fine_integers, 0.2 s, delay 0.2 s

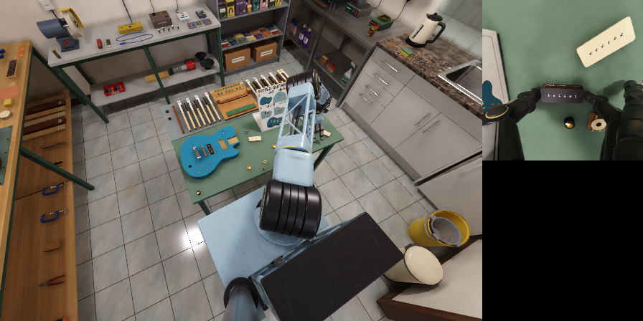R 538 -679 28, -2 0 -100, -99 10 2, 77, tips 0 -52 176, 30 113 166, 0 49 178, -30 109 170. Camera -2 171 1118, 43 -23 -87, -48 -88 0
53792,-67857,2759,20946,-23176,-191,7738,0,-5185,17558,3034,11340,16608,0,4883,17805,-3034,10851,16987

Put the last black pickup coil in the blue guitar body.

53800,-67880,3235,20946,-23177,-188,6242,0,-4553,17494,3034,9990,17355,0,3980,17726,-3034,10981,16939
